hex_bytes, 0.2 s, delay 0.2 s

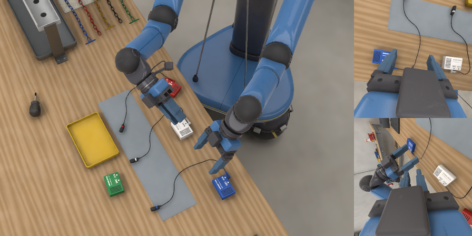R -10 1371 803, 64 52 -56, -51 84 20, 20. L 74 1436 704, -48 84 -25, -46 0 89, 82. Camera 1498, -1 86 51, 100 1 0

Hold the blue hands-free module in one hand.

800800800800800800CA87DC6807F67FD8A57FF20B
